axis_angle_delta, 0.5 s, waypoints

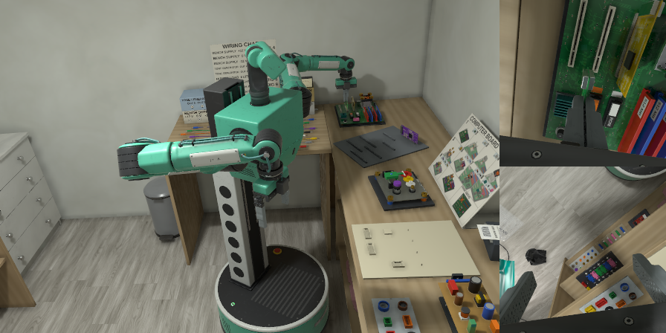R 382 -453 359, 0 0 -100, 0 100 0, 110. L 13 889 110, 0 -1 -100, 83 55 0, 0. Base. Camera 932 -1242 1085, -53 68 -51, 82 56 -11

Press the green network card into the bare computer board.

right position: 0.0 0.1 0.0; rotation: 0.11 0.99 -0.09 0.1
left position: -2.7 7.1 -2.2; rotation: 0.06 0.14 -0.99 2.9
base: 0.0 0.0 0.0
